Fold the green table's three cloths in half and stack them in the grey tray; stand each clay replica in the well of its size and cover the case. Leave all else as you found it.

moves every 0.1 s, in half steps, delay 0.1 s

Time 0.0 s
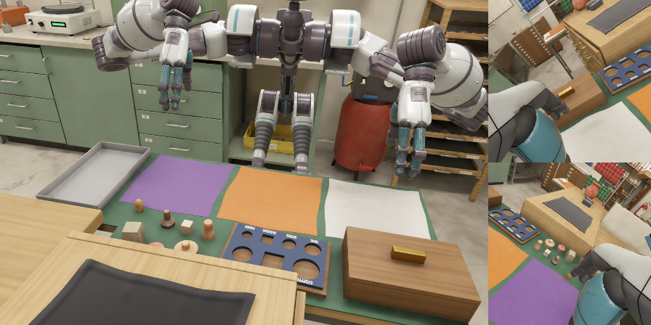C532 R460589475500600501484500401119t521486652i530630654m506630655e385587565 L595604424499600500516500599119t522514652i530370654m506370654e685606502

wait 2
R502502499501500497500
R505504497502500495500
R511508495502498490500
R514510493503498488500
R518512491503498483500e500502504
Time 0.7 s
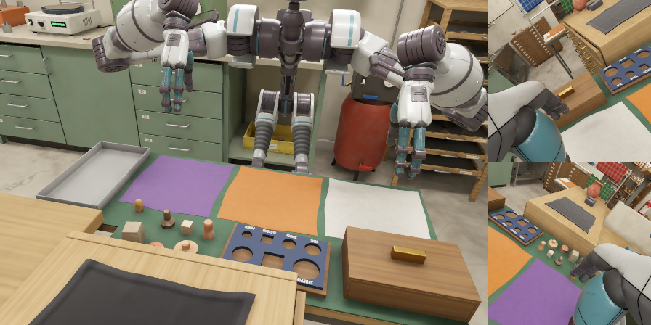C532 R462591474506600502485503401119t521486652i530630654m506630655e385588565 L595604424499600500516500599119t522514652i530370654m506370654e685606502

R522514490505498478500e499502507
R525516488506500475500e497506508
R528518489508500470500e499510507
R531516486508500465500e501510506
R534514484509502463500e498512510
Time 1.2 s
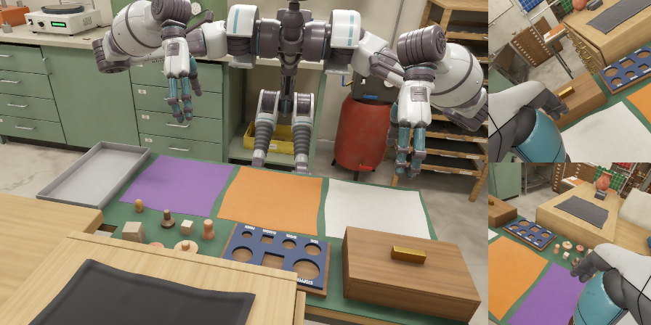C532 R469594471526596508487511401119t521486652i530630654m506630655e385589566 L595604424499600500516500599119t522514652i530370654m506370654e685606502

R535510481509504458500e497512512
R536508478511506453500e500514509
R533502476513508448500e499514512
R531496472514512445500e498514514
R525488468514516440500e500514513
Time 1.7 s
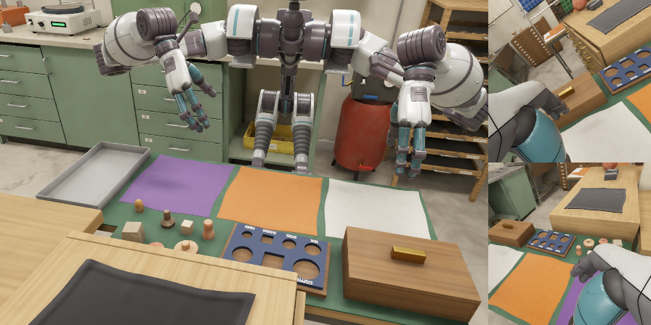C532 R481595465566574514490527404119t521486652i530630654m506630655e385593569 L595604424499600500516500599119t522514652i530370654m506370654e685606502

R520482462515518438500e497516517
R512476455518522434500e498516514
R503468450519524432500e500516513
R494460445520526429500e500516513
R488454442521528426500e499514512
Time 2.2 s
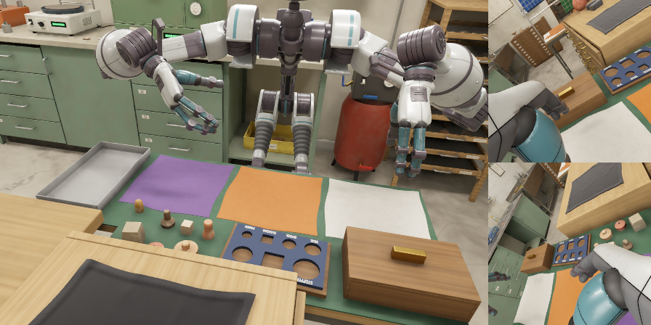C532 R485585453597524507495547412119t521486652i530630654m506630655e385597571 L595603424499600500516500599119t522514652i530370654m506370654e685606502

R483448440523530423500e500516509
R477442438524530420500e502516504
R473436438526530419500e504516498
R470436441528528418500e506514493
R469438444531526417500e507516488
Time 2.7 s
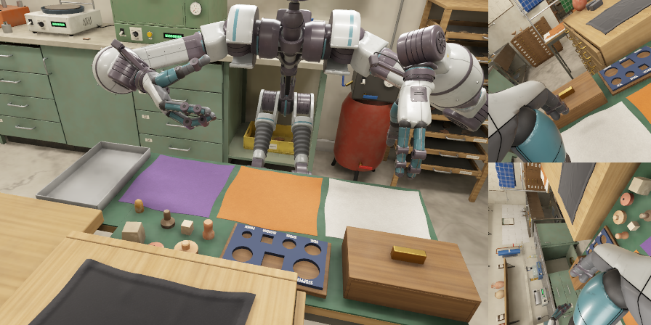C532 R478567436589458480513564424119t521486652i530630654m506630655e385601571 L595604424499600500516500599119t522514652i530370654m506370654e685606502

R469448444533526416500e507514486
R467464445538524416500e509512481
R463480445540522417500e509510481
R461502445545522417500
R462526447548522420500
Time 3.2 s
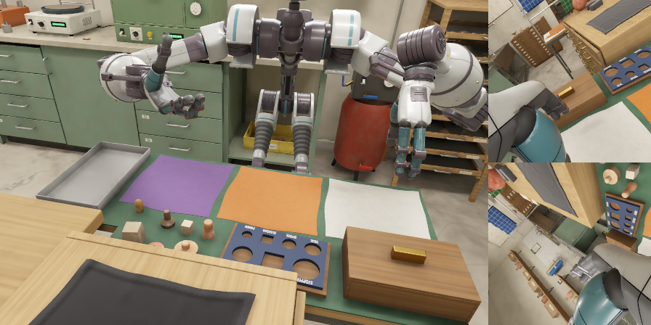C532 R467558420534424445548565440119t521486652i530630654m506630655e388604566 L595604424499600500516500599119t522514652i530370654m506370654e685606502

R464548451552522422500e510512475
R468568455555522425500e510512475
R475582461557520429500e512510474
R480584467557520433500e513506472
R488584475555518439500e514506469
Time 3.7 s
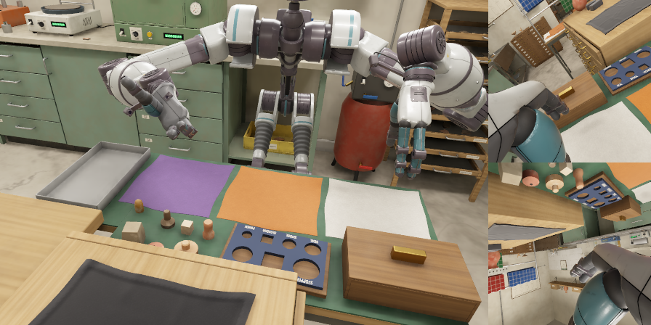C532 R456576408478455413576548456119t521486652i530630654m506630655e391608560 L595603424499600500516500599119t522514652i530370654m506370654e685606502

R494578478553514444500e512504470
R500566480548512447500e515504466
R504550480545510450500e516502464
R511538481541506452500e518502463
R514522482540502453500e520500462
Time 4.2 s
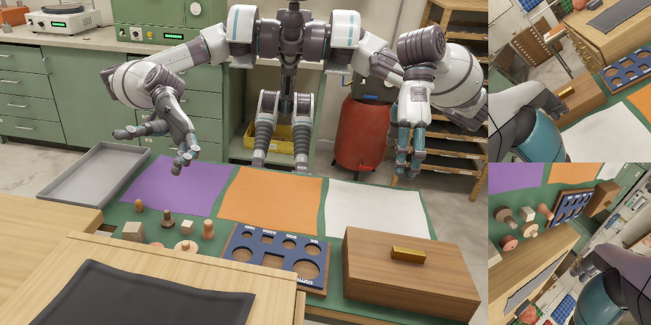C532 R455595402461509408590525464119t521486652i530630654m506630655e395609551 L595604424499600500516500599119t522514652i530370654m506370654e685606502

R517514485536500454500e520498462
R518508487535500457500e518496463
R520508491538500458500e520496462
R517504499539500462500e519492465
R515508508543500464500e518490467
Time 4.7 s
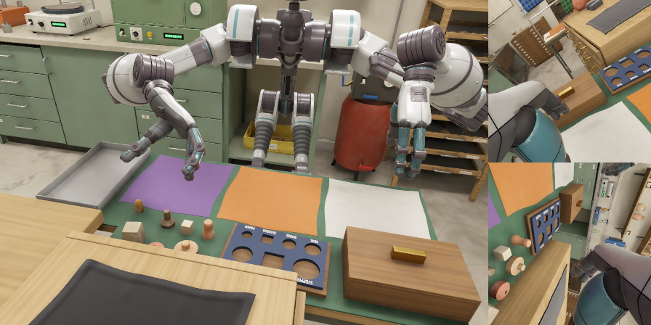C532 R460599400473551419595500468119t521486652i530630654m506630655e400608542 L595604424499600500516500599119t522514652i530370654m506370654e685606502

R509510518547500469500e516488468
R504512527550498474500
R498514534550498479500
R494508538546498485500
R491506542543498488500
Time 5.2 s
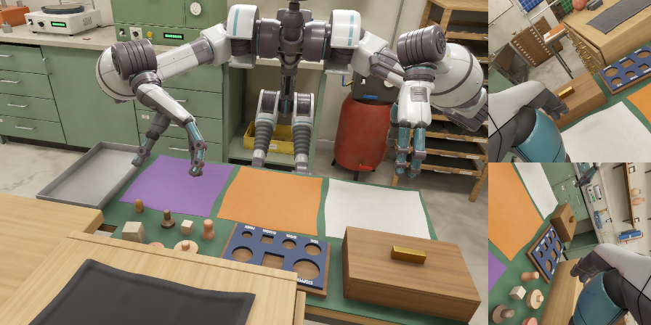C532 R462604409488584447594493468119t521486652i530630654m506630655e403604535 L595604424499600500516500599119t522514652i530370654m506370654e685606502

R487502544540496492500
R486500542537496494500e509486482
R486496542535496495500e509488482
R487494539531496496500
R488492536528496498500
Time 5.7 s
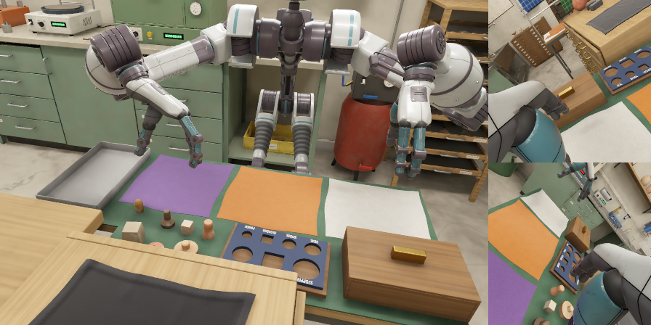C532 R460604420496596473595496470119t521486652i530630654m506630655e404601532 L595604424499600500516500599119t522514652i530370654m506370654e685606502

R489490534525496497500
R491490533523494498500
R491490528519494498500
R493490523517496499500
R491490519514498498500
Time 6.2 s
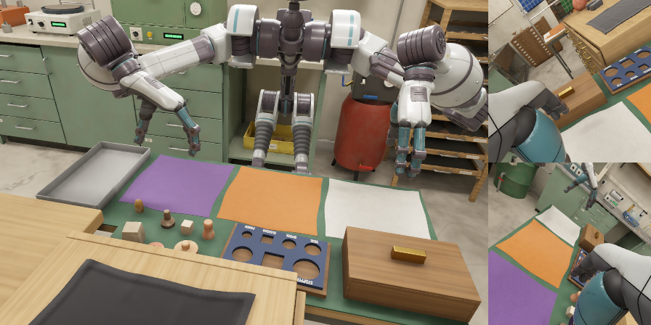C532 R457601430499600493597499474119t521486652i530630654m506630655e405597530 L595604424499600500516500599119t522514652i530370654m506370654e685606502

R494492516511498499500
R494494511507498501500
R497498508504498500500
R500498504504498498500
hold
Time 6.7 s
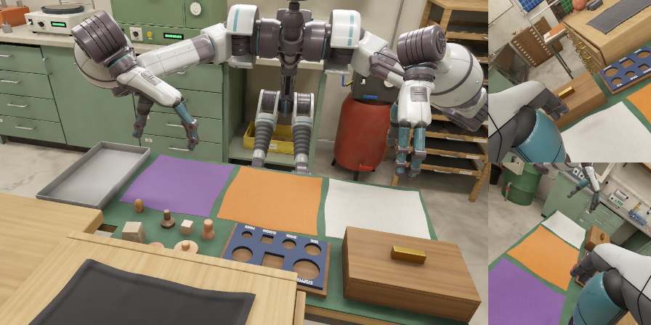C532 R457600433500600499597500476119t521486652i530630654m506630655e405596530 L595604424499600500516500599119t522514652i530370654m506370654e685606502

R500500500
hold
hold
Rt500503501i500497501m500497500 L495500503500502500500t500497501i500503501m500503500
Rt500506501i500494501m500493500 L487500506500506500500t500494501i500506501m500507500
R499500498t500509501i500491501m500491500 L474500510500510500500t500491501i500509501m500509500
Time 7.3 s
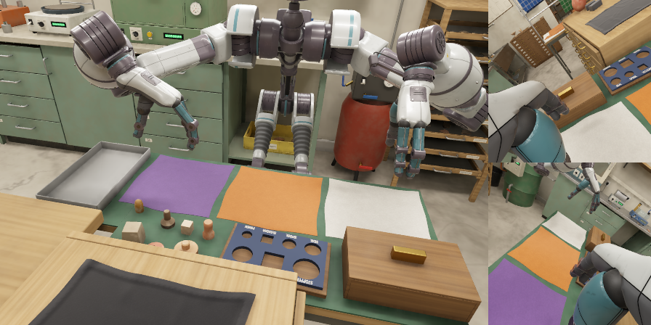C532 R457600433500600500597500476116t522490653i530626655m506627654e405596529 L594604424499600500518500598116t522510653i530374655m506373654e684606502

Rt500510500i500491500m500490500 L463500515500514500500t500490500i500509500m500510500
R499502498t500510500i500491500m500490500 L450500521500520500500t500490500i500509500m500510500
R497502499t500510500i500490500m500489500 L441502525500526500500t499490500i500510500m500511500
R497504499t500510500i500490500m500489500 L431502528500528500500t500490500i500510500m500511500
R497504499t500511500i500490500m500489500 L428502530500530500500t500489500i500510500m500511500
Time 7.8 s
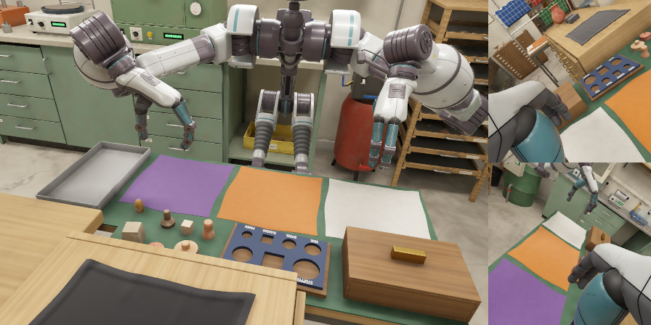C532 R456600432500600500597500476083t522506653i530609655m506610654e405596529 L581604430500600500536500593083t521494653i530391655m506390654e679609497

R499506498t500511500i500490500m500490500 L423502530500532500500t500489500i500510500m500510500
R499506498t500503500i500499500m500499500 L424506531500532500500t500497500i500501500m500501500e464506475
R499508498t500515499i500491499m500495499 L424506531501532502500t501485499i500509499m500505499e464506475
R499508498t499500500i500498500m500497500 L426504530501530502500t500499500i500502500m500503500
R499510498500502500500t500499500m500499500 L425504529500530500500t500501500m500501500
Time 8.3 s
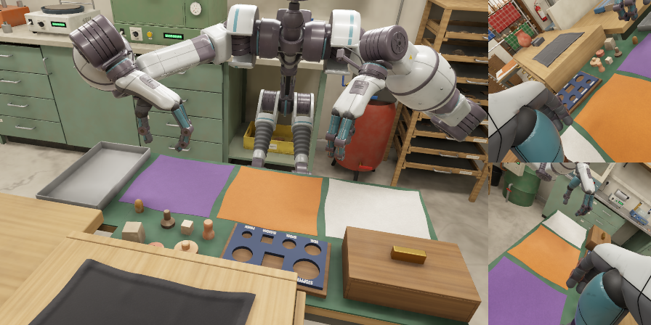C532 R456602432500600500597500476057t521521653i530598654m506600654e405597529 L562605438500600500561500580057t522479653i530402654m506401654e669611491

R499510498t500497500i500501500m500499500 L425506529502532499500t499503500i500499500m500501500
R497510499i500499500m500499500 L425506529503532501500i500501500m500501500
R497510499 L425508529501530502500
R499510498 L425508529500530500500
R499512498 L423508530500532500500
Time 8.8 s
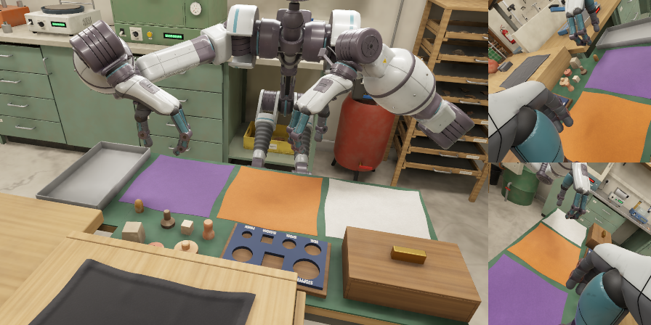C532 R456605432500600500597500475060t521518653i530598655m506599654e405599530 L543606445500600500580500560060t521482653i530402655m506401654e656614483

R499512498 L422506528500532500500
R500514500 L424508527500530500500
R500514500 L424510527501530502500
R500514500 L425510529501532502500
R500514500 L424510527500532500500e440502482
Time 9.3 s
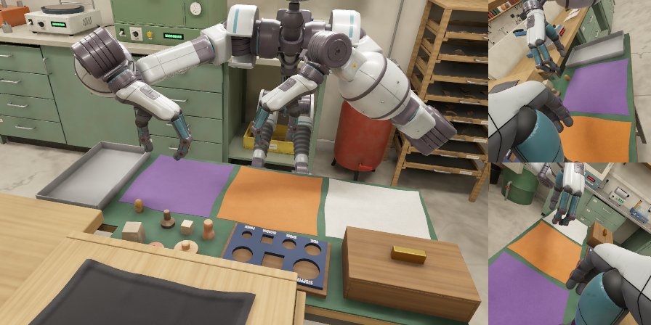C532 R456608431500600500597500475060t521518653i530598655m506599654e405600531 L523609452500600500594500535060t521482653i530402655m506401654e640616478

R500516500 L424510527500530500500e439498482
R498516501 L422512528500526500500
R498518501 L421514530501524502500
R499520498 L419516529501522502500
R500524500 L419520529500522500500
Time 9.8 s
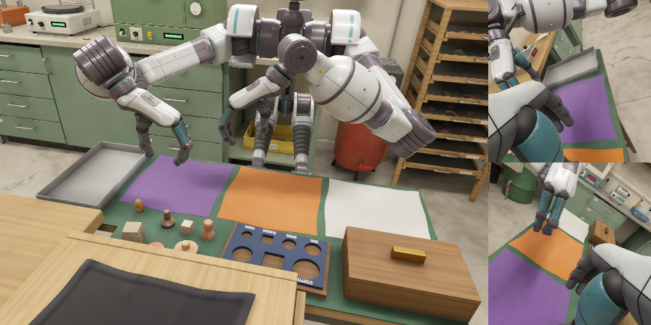C532 R455612431500600500597500475060t521518653i530598655m506599654e405602532 L503612459500600500599500512060t521482653i530402655m506401654e623616473

R500526500 L419524529500522500500
R500528500 L419524529498524501500
R500530500 L421528529498524501500
R500532500 L423532525500522500500
R500536500 L428536521501522502500
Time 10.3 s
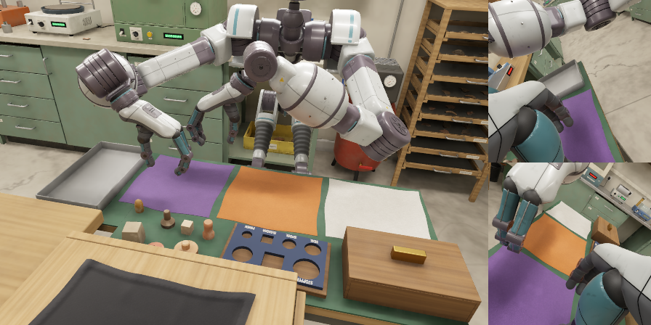C532 R455620431500600500597500475060t521518653i530598655m506599654e405606533 L482619467501600500600499491060t521482653i530402655m506401654e604619473

R500538500498500501500 L433538518501522502500
R500540500 L442542514500518500500
R500538500 L451544510500512500500
R500536500 L463542506498508501500
R501534502 L474540506499506503500
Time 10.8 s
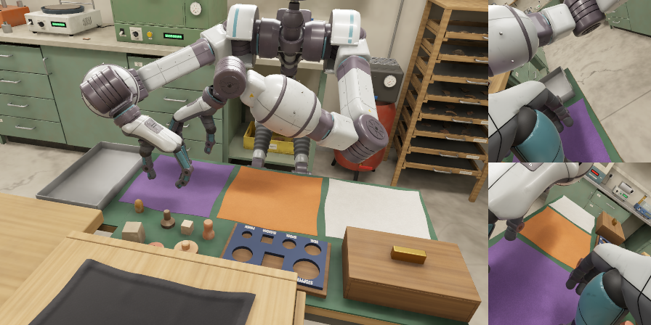C532 R455630431500600500597500475060t521518653i530598655m506599654e405610535 L468629470501600500597499477060t521482653i530402655m506401654e592622475

R501524502 L484528503
R500514500 L491518500500502500500e498502501
R500506500 L496508500
R500504500
hold
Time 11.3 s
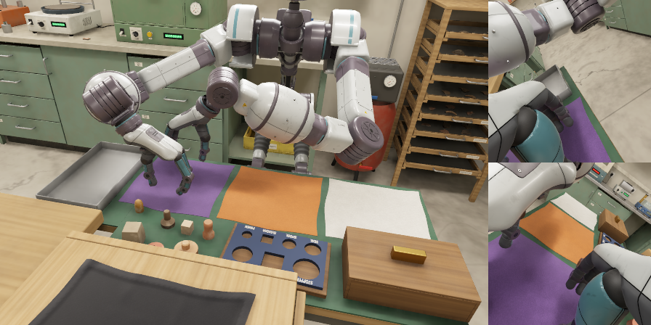C532 R455633431500600500597500475060t521518653i530598655m506599654e405612536 L465634470500600500597500475060t521482653i530402655m506401654e591624475

hold
hold
R502504499 L500504500
R502510499 L500510500
R500512500e498498501 L500512500
R500512500 L500512500
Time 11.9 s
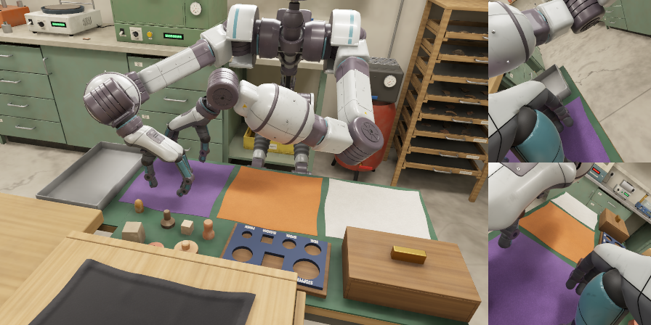C532 R455635431500600500597500475060t521518653i530598655m506599654e405612537 L465635470500600500597500475060t521482653i530402655m506401654e591625476

R500510500 L500512500
R501514502502500499500 L500514500
R500512500 L502512499
R502512499 L500512500
R502512499 L500512500
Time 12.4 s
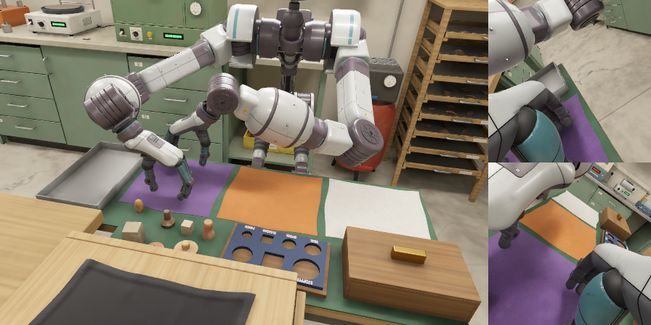C532 R455638431500600500597500475060t521518653i530598655m506599654e405613537 L465638470500600500597500475060t521482653i530402655m506401654e592626476

R501512502 L500512500
R500512500 L500510500
R500508500 L500508500
hold
hold
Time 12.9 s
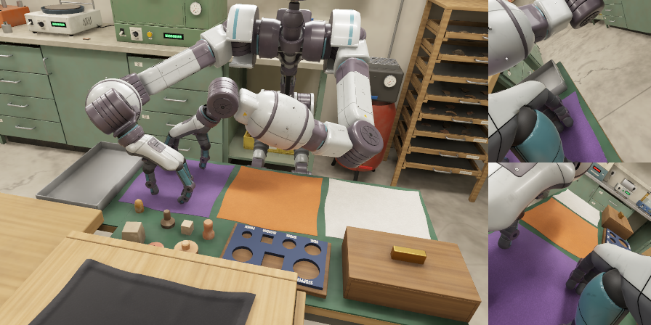C532 R456640431500600500597500475060t521518653i530598655m506599654e405614537 L465640470500600500597500475060t521482653i530402655m506401654e592627477

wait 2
R500504500 L500504500
R500506500 L500506500
R500508500 L500508500
R500508500 L500508500
L500508500500500500500
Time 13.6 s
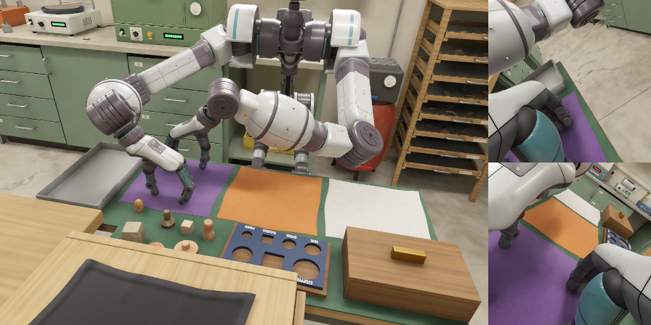C532 R456641431500600500597500475060t521518653i530598655m506599654e405615538 L465641470500600500597500475060t521482653i529402655m506401654e592628477

hold
hold
hold
R499508498i501501500 Li501499500
hold
R500508500
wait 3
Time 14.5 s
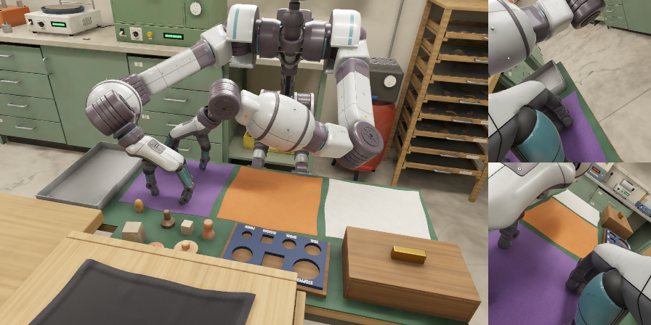C532 R456641431501600500597499475060t522518653i530598654m506599654e405615538 L465641470499600500597501476060t521482653i530402654m506401654e592628477

R500508500500500500500 L500508500500500500500
hold
R500508500500500500500 L500508500501502502500
hold
Ri500502500
R500508500501498497500t500500501
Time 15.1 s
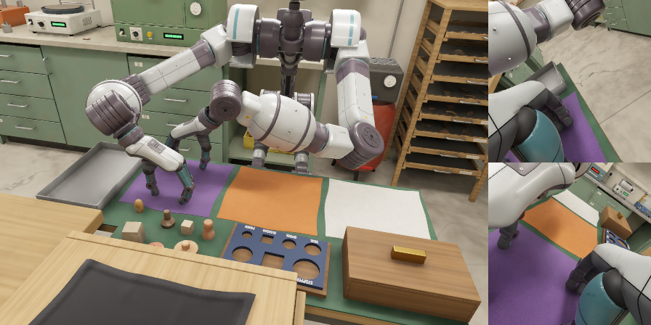C532 R456641431501600499597499475060t521517653i530598654m506599654e405615538 L466641470498600500597502475060t521482653i530402655m506401654e593629478

hold
hold
R499508498500500500500t500501500i500499500 Lt501501500
Lt501501501
hold
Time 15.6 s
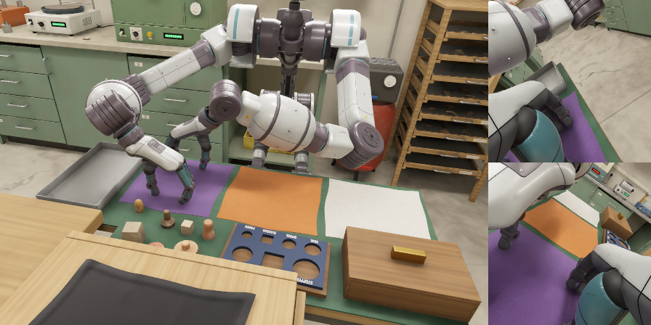C532 R456641432501600500597499475061t521518654i530599654m506599654e405615538 L465641470498600500597502475060t521482653i530402654m506401654e593629478

hold
hold
R499508498500500500500
Ri500499500 L500506500
hold
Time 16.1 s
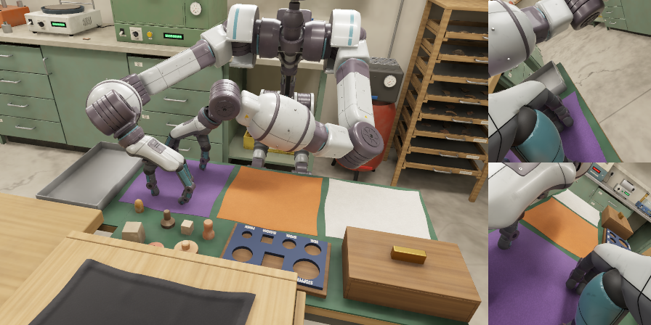C532 R456641432501600500597499475061t521518653i530599654m506599654e405615538 L466641470498600500597502475060t521482654i530402655m506401654e593629477

Rt500503500i500497500m500497500 L500508500t501498500i500503500m500503500
Rt501509499i500494500 Lt501492499i500505500m500502500
Rt501519497i499488499m500494499 L499508498t501483497i500510499m500505499
Rt502526495i499483497m500493498 Lt502478496i500513498m500506499
R497510499t502527494i500480496m500490498 Lt502482497i500515498m500507499
Rt501514497i500485498m500492499 Li499513498m500506499
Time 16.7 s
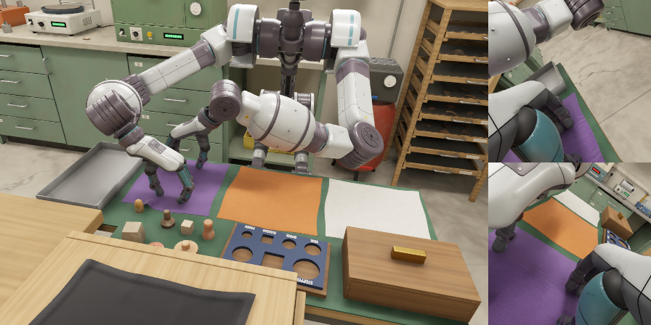C532 R456642431501600500597499475030t523539650i529588653m506591653e405615538 L465641470497600501597503475034t522464651i530409654m506408653e593629478

Rt499500501i500494500m500495500 Lt499516503i500495501m500498501
Rt499493503i500498501m500498501 L501506497i500491502
Rt499492503i500500501m500499501 Lt499516503i500489502
R497508499t499494502m500499501 L499508498t499513502i500492501
R497510499t499495502m500499501 Lt499512501i500493500
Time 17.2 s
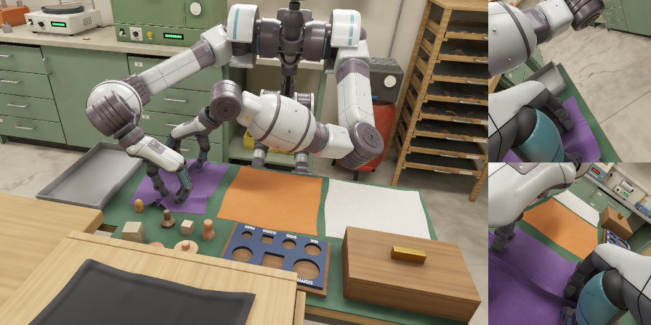C532 R456641431502600499597498475021t522541651i530581653m506584653e405615538 L465641470497600501597503475043t522471653i530408655m506407654e593629478

Ri500500501 Lt499512501i500495500
Rt500496501i500501501 Lt499512501
R498510501m500499500 Lt500512501
R497508499t500495501m499500500 L501508497t500503500i500503500m500502500
Rt500492501i500505500m500503500 Lt500499500i500502500m500501500
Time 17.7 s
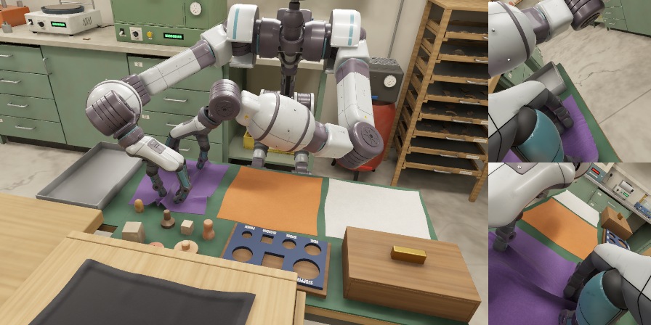C532 R456641432502600499597498475024t522538652i529581654m506583654e405615538 L465641471498600500597502475048t521474653i530404655m506407654e593629477

Rt499489501i500508500m500507500 Lt501490499i500507499m500503500
Rt499488501i500509501m500507500 Lt502481497i500513498m500505499
Rt499487501i500508501 Lt502480496i500514498m500506499
Rt500489501i501507501 Lt500508501i500499501m500498501
Rt500490501i501508501 Li500496501m500496501
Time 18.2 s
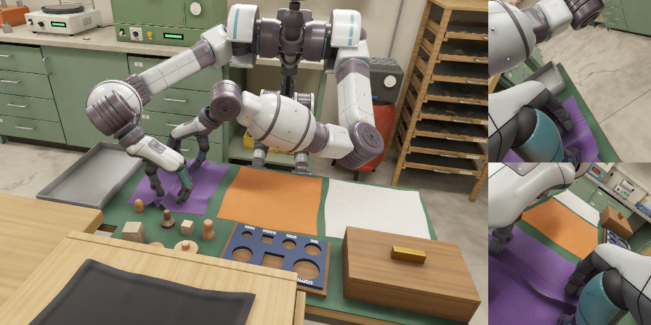C532 R456641431501600500597499475039t521529652i529587654m506590654e405615538 L465641471498600501597503475023t523457650i529414653m506414653e593629478

R499502498 L499502498t499515503i501494502
Rt500492501i500506501 L499502498t499510501i501494501
Ri500505501 Lt499509501i501495501
Rt500501500
Ri500503501 Lt499506501i500496500
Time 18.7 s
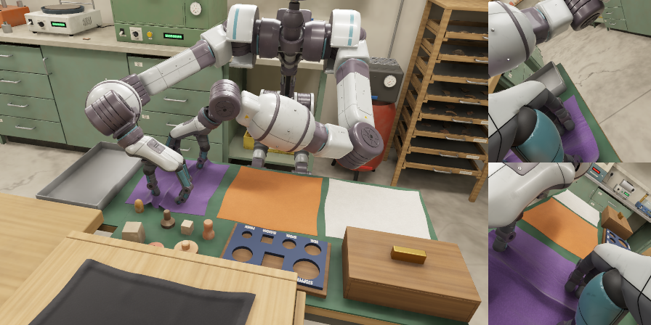C532 R455641431501600500597499475050t521521653i530592655m506591654e405615538 L465641470498600501597502475044t521474653i530410655m506409654e593629478

Rt500504500i500499500
R502504499t500511499i499494499m500498500
Rt501516497i499489498m500495499 Lt500503500
Li499500500
Rt500506499i500495499m500496500
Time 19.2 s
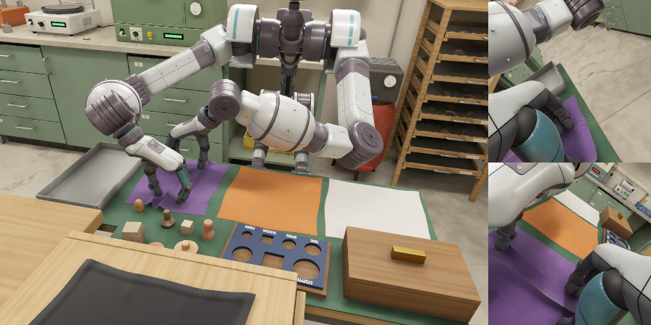C532 R456641431501600500597499475037t522530652i529587654m506589654e405615538 L465641471498600500597502475047t521476653i530407655m506409654e593629477

Rt499492502i501505501m500502501 Lt500502500
Rt499488502i501509501m500505501 Li500501500
Ri501510502
Rt500493501 Li500501500
Rt500495501i500506501
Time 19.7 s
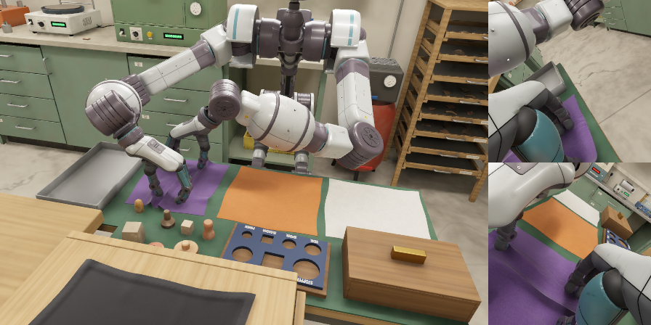C532 R456641431501600500597499475041t521528653i530589654m506590654e405615538 L465641471498600500597502475047t521476653i530408655m506409654e593629478

Rt500499500 Lt501501501i500502500
hold
Lt501500501
hold
Rt500503500i500498500m500497500 Lt500497500i500503500m500503500
R502506499t501510499i500493499m500497499 L499506498t501490498i500506499m500503499
Rt502521496i499486497m500493498 L499508498t502479495i500512497m500506498
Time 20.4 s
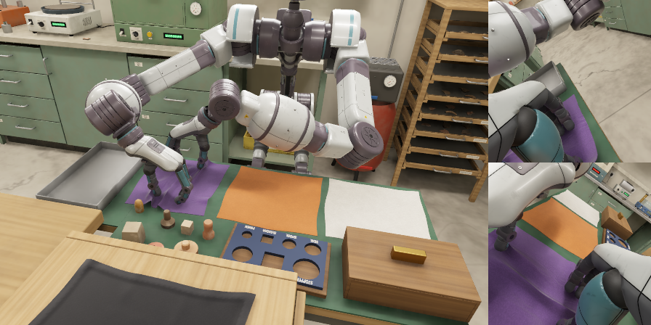C532 R456641431501600500597499475043t522526653i530591655m506589654e405615538 L465641470498600500597502475043t521475654i529411655m506411654e593629477

Rt502528492i499480495m500491497 Lt502475494i500514497m500507498
R497506499t501518495i500485497m500493499 Lt501485496i500508498m500505499
R497504499t500503500i500495500 Lt500498500i500502500m500502500
R500504500t499492504i500503502m500499502 L502504499t499506503i500499501m500501501
R500506500t499491504i500504502 L502506499t499508503i500497502m500500501
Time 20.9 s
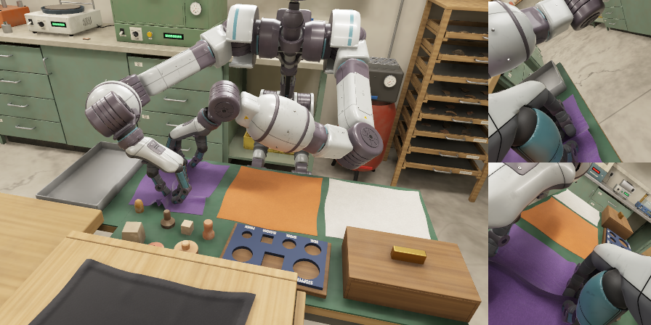C532 R456642431501600500597499475006t523550648i529573652m506580652e405615538 L465642470498600501597502475013t523454649i529423652m506418653e593629478

R500508500t499493503m500499501 Lt499506502
Rm500499501 Lm500501501
Rt499495502 Lt499505502
Rt499492502i500506502m500502501 Lt499507502i501496501m500499501
Rt499488502i500509502m500505501 Lt499510502i501494501m500498500
R497508499t499487502i500510502m500506501 Lt499511502i500493501m500497500
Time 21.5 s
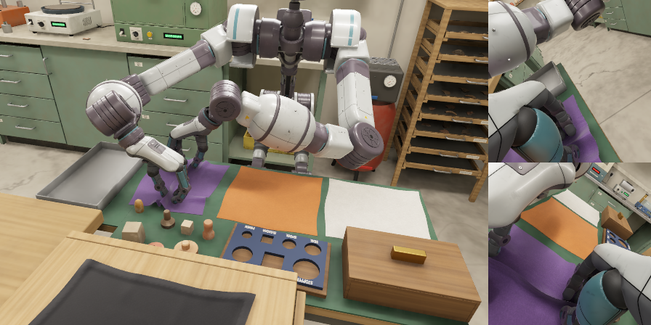C532 R456641431501600499597499475015t522542652i529576653m506580654e405615538 L465641470497600500597503475018t522458651i530421653m506418654e593630478

Rt499487502i500510502 Lt499513502i500493501
Rt499488501i501510501m500504500 Lt500513502i500494501m500498500
Rt499489501i501509501 L501508497t500514502i500494501m500498500
Rt499490501i501509501 Lt500514502
Rt500499501i500501501m500497500 Lt500504502i500500501m500502501
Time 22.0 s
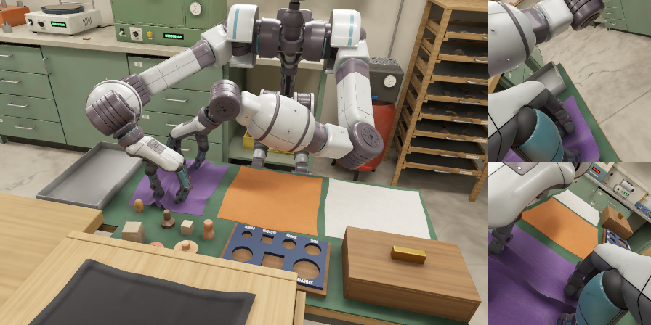C532 R456641431501600500597499475033t521532652i530584654m506586654e405615538 L465641471498600500597502475030t521466652i530415654m506414654e593629478

Rt501508499i500497499m500497499 L501508497t500499500i500501500m500501500
R501508497t502521495i499489497m500494498 L501508497t501487497i500508498m500504499
Rt503533489i499481494m501491497 Lt502476493i500516495m500508497
Rt503530489i500482495m501491497 Lt503469489i500522493m500510496
R498506501t502517493i500488496m500491498 Lt503477491i500518494m500509497
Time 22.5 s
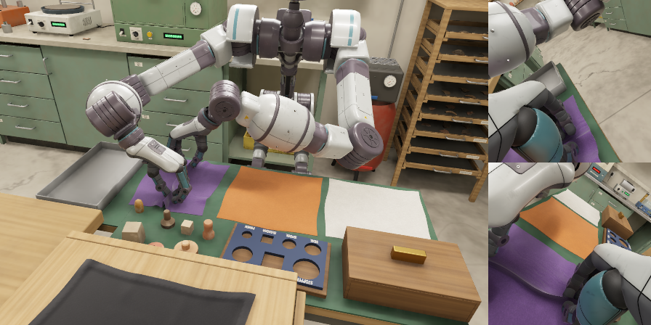C532 R456642431501600500597499475000t523554647i530572651m506576651e405616538 L465642470498600501597503475001t523446647i530427651m506422652e593630478

Rt502512495i500489497 Lt502487495i500511497m500506499
Rt501509498i499491498m500498501 L500504500t501491497i499510498
R499506498t500504500i500493499m500501502 L498506501t500494499i499508499m500501501
R499508498t500499502i500496500m500502502 Lt500499500i500505499m500500501
Rt499497502i500498500 L499508498t500502502i500502500m500500501
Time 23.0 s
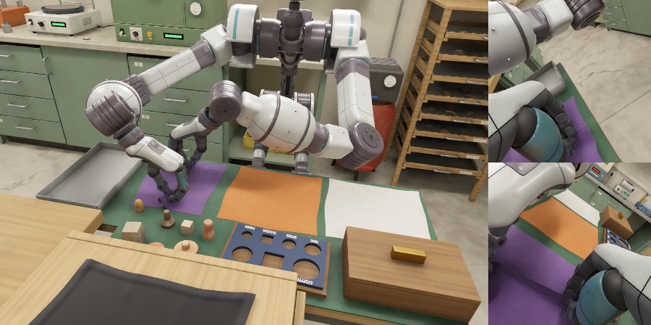C532 R456642431501600499597499475000t523554649i530572652m506572652e405616538 L465641471497600500597503475000t523446649i529428653m506426652e593630478

Rt500495502m500501501 Lt500504502i500501500m500499501
Ri500500501m500501501 Lt500504502i500500501m500499501
Rt500494501i500502501m500502501 Lt499506502i500498501m500499501
Rt499492503i500504502m500501502 Lt499509503i500496502m500500502
Rt499496502m500502501 Lt499505502m500498501
R499508498t500503500i500499500m500500501 Lt500498500i500501500m500501500
